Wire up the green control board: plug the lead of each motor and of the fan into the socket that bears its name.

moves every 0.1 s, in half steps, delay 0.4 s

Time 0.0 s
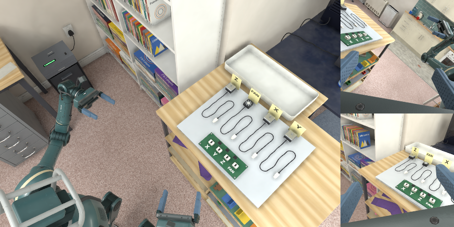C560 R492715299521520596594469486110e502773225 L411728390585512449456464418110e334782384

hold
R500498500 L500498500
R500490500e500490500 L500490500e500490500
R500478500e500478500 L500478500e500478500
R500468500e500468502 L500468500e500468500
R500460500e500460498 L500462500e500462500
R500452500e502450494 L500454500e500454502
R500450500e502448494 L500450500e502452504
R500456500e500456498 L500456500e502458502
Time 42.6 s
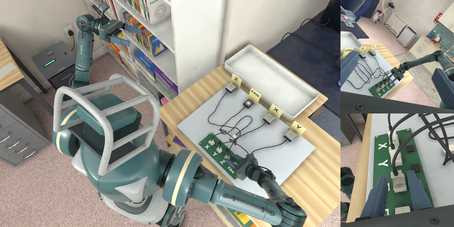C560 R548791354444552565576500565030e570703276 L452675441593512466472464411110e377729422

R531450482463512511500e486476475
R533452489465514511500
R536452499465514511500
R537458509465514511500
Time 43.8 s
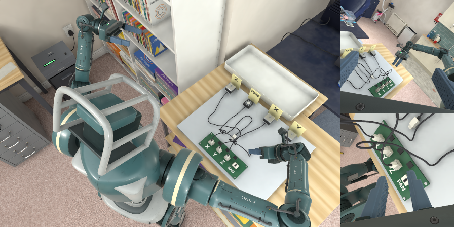C560 R572765354446578531584552517030e569697274 L452675441593512466472464411110e377729421

R503510558468520497500
R492514557468520497500
R486518555467520495500
R480522552467520495500
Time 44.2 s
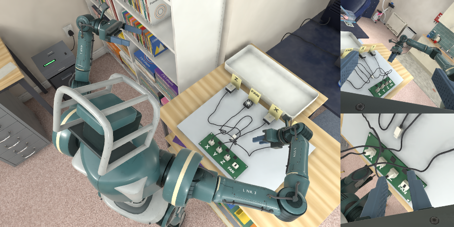C560 R577765364448583520584554494030e573704285 L452675441593512466472464411110e377729421

R474528546469522492500
R469536537469522492500
R468540529469522490500
R467544519469522490500
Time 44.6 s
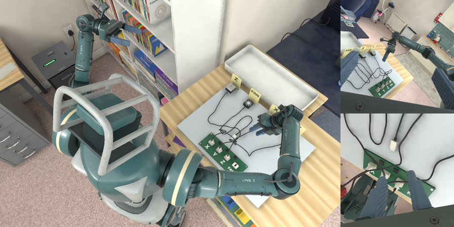C560 R574769378452588504581546465030e574712307 L452675441593512466472464411110e377729421

R467548511471520488500
R470548502471520488500
R474546498471522486500
R479538494473522486500
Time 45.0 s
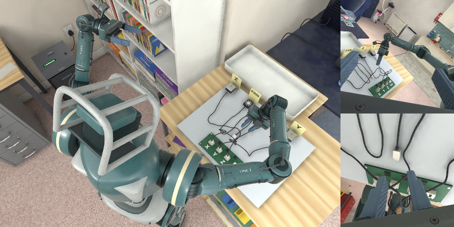C560 R567778385457590490576530442030e572716319 L452675441593512466472464411110e377729421

R485528493477518488500e492502523
R492516495485512491500
R496506500
hold
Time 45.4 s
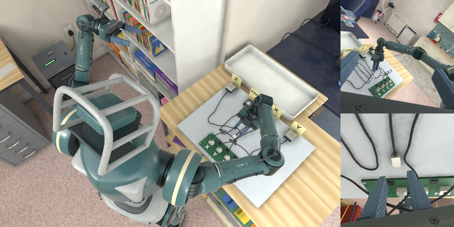C560 R562787385462590478568511428030e570719325 L452675441593512466472464411110e377729421

R502500500500500500500
hold
R498508500498500502492
R494522500494498504500
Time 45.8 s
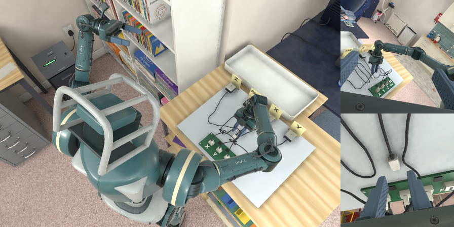C560 R560790384465590473563501422030e568720328 L452675441593512466472464411110e377729421

R494532500492498507500
R494532500491498509500
R496526500491498509500
R498520500491498507500
R498512500492498505500
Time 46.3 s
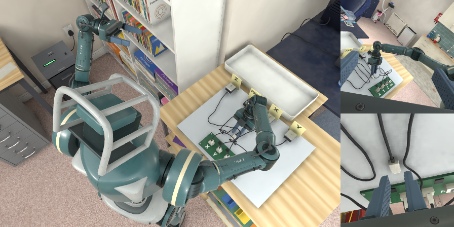C560 R560793384463588470563500423022e567721330 L452675441593512466472464411110e377729421

hold
hold
hold
hold
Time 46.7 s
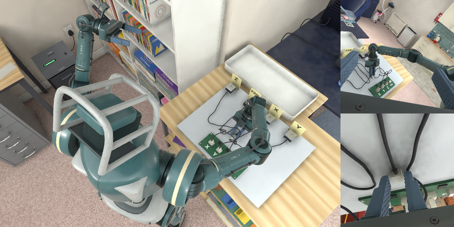C560 R559798384458583463564498423022e563725337 L452675441593512466472464411110e377729421

R500502500
R500502500500500500478
hold
R500500500
hold
R500496500504498504500
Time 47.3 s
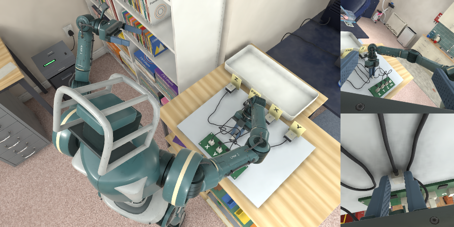C560 R559799384458583462565498424021e562726338 L452675441593512466472464411110e377729421

R502484500513494509500
R506470498519490515500
R512454495524488518500
R515446491528486520500
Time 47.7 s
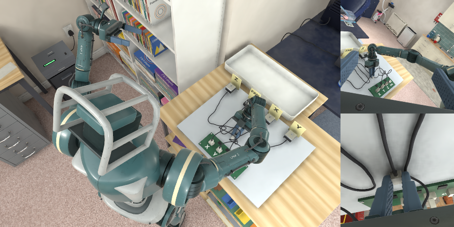C560 R559799384458583462565498424015e562726338 L452675441593512466472464411110e377729421

R519446486530484520500
R523450482529484518500
R526452476531486516500
R528458472531486516500
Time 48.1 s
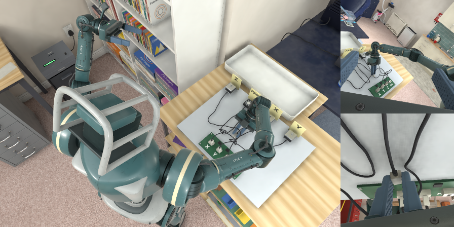C560 R560792384453583470569514429015e566723332 L452675441593512466472464411110e377729421

R530462468531486514500
R531468463533486511500
R533472459535486509500
R533476457535486509500
